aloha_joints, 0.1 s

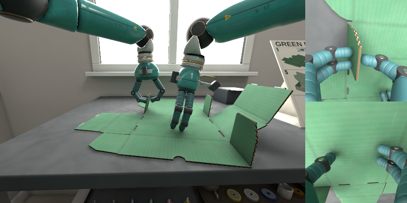R joints 113 48 -86 90 -79 69 67, 530 -33 20, -2 20 -98, -100 5 3, 70, tips 0 -44 144, 12 44 145, -12 43 145. L joints 114 35 -81 54 -81 84 -49, 639 64 42, -1 -7 -100, -4 -100 7, 12, tips 0 16 130, 12 -14 130, -12 -14 130. Torso joints 395. Base. Camera 188 8 153, 97 9 -23, 9 -100 0
[1.983, 0.613, -1.406, 0.946, -1.416, 1.465, -0.854, 0.10, 0.000, 0.016, 0.130, 0.012, -0.014, 0.130, -0.012, -0.014, 0.130, 1.969, 0.843, -1.501, 1.577, -1.372, 1.202, 1.174, 0.56, 0.000, -0.044, 0.144, 0.012, 0.044, 0.145, -0.012, 0.043, 0.145, 0.395, 0.000, 0.000, 0.000]

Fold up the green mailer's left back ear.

[2.000, 0.605, -1.436, 0.917, -1.442, 1.501, -0.869, 0.05, 0.000, 0.015, 0.127, 0.012, -0.008, 0.128, -0.012, -0.008, 0.128, 1.951, 0.845, -1.521, 1.606, -1.424, 1.154, 1.205, 0.58, 0.000, -0.045, 0.144, 0.012, 0.046, 0.148, -0.012, 0.043, 0.146, 0.394, 0.000, 0.000, 0.000]
